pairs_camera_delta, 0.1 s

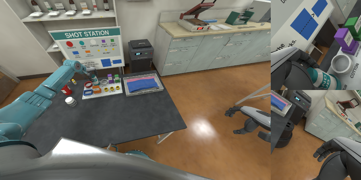R 435 146 403, 0 63 78, 23 -76 61, 62, tips 15 8 124, 21 86 125, 4 85 125. L -340 -98 750, -2 63 78, -19 76 -62, 52, tips 15 -13 125, 21 -80 126, 4 -80 125. Base. Camera 608, 0 -63 -78

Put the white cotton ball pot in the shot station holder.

R: position x=+0 y=+0 z=+0 grip=+1 thumb thumb_x=+0 thumb_y=+0 thumb_z=+0 index index_x=+0 index_y=+0 index_z=+0 middle middle_x=+0 middle_y=+0 middle_z=+0 | L: position x=+0 y=+0 z=+0 grip=+4 thumb thumb_x=+0 thumb_y=+2 thumb_z=+0 index index_x=+0 index_y=-2 index_z=+0 middle middle_x=+0 middle_y=-2 middle_z=+0 | base forward=+0 left=+0 turn_left=+0.0
